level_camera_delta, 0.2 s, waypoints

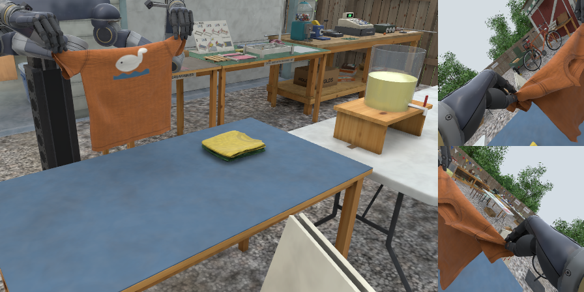R -438 192 1075, 53 84 -14, 81 -55 -22, 0, tips 15 41 125, 22 52 126, 3 49 125, -12 47 122, -28 49 109. L -138 191 1354, 12 84 -53, -19 55 82, 0, tips 17 -44 125, 23 -57 127, 2 -47 123, -13 -47 121, -27 -49 109. Base. Camera 639, 1 41 91, 100 -3 0

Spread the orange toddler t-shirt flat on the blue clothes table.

R500474498499504498500t506543474i496473486m502489494r500501500l500500500 L501474499497500499500t504458474i496529486m502507495l500500500
